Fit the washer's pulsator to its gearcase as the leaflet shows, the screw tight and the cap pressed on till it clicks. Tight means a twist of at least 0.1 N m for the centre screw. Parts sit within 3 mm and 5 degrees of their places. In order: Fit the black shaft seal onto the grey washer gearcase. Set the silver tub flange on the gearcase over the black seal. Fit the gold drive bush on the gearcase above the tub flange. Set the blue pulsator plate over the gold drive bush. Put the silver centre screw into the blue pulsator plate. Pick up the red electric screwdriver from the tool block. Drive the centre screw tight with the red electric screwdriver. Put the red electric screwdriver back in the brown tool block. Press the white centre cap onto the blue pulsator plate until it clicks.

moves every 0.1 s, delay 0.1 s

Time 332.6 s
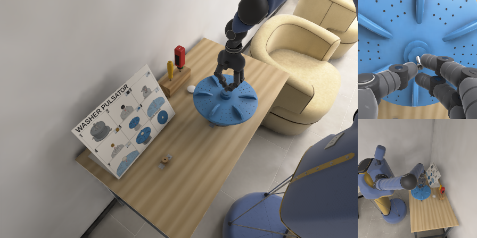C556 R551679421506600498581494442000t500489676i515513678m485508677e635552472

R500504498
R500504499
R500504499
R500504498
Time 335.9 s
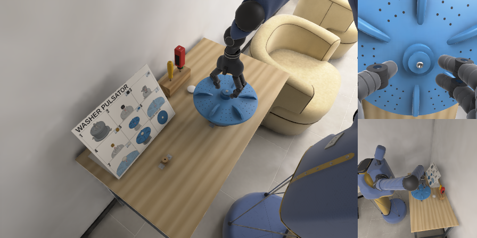C556 R551685421505600497581494442057t500459677i515539678m485539678e633555473

R481473520e504491495
R472477531e499493495
R468482537501501501500e493497496
R466486539e490499497
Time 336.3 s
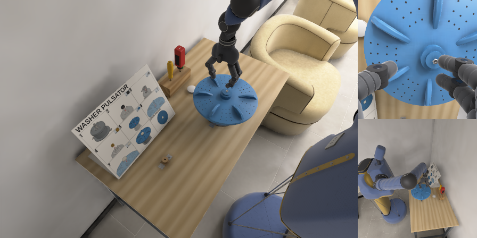C556 R543675430505600497581494442058t500459677i515539678m485539678e634552471

R466487539501501502500e486499496
R466488538
R466488539502500502500
R466489539
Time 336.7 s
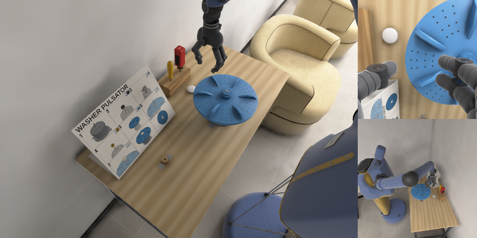C556 R528670447504600497580495441058t500459677i515539678m485539678e629551469

R465490539502501502500e477501493
R466491538
R468491536502501502500
R471494534
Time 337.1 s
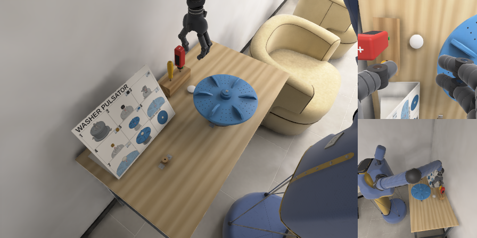C556 R514666464502600498580497440058t500459677i515539678m485539678e619551466

R475497529502500502500
R479500522
R486504515e484507497
R491506509
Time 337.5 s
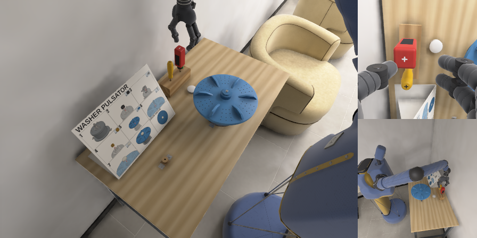C556 R503665478501600499580499440058t500459677i515539678m485539678e610553464

R496503503
hold
hold
R500513498501500500500
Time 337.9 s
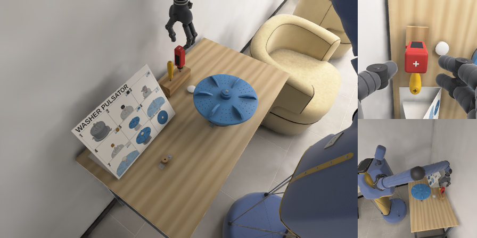C556 R500667480500600499580499440058t500459677i515539678m485539678e608554464

R499528498501499499500e490523511
R499540499e490534517
R498541500e492533516
R500538499
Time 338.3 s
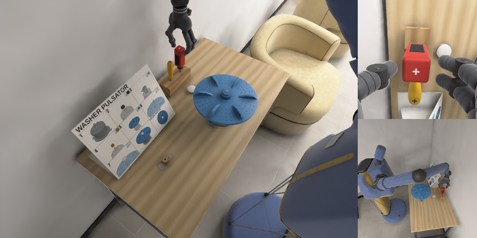C556 R500677480501600500580499440058t500459677i515539678m485539678e605562467

R500530497
R500523497
R500517499e495519508
R500509499e497515507
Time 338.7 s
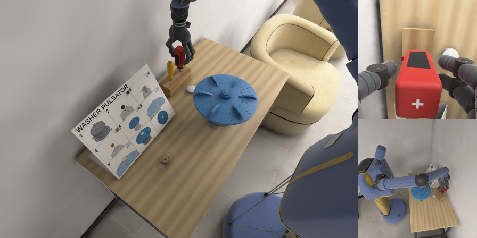C556 R499692480502600500580499441058t500459677i515539678m485539678e603570471

hold
R500499499
hold
Rt500504500i500496500m500496500
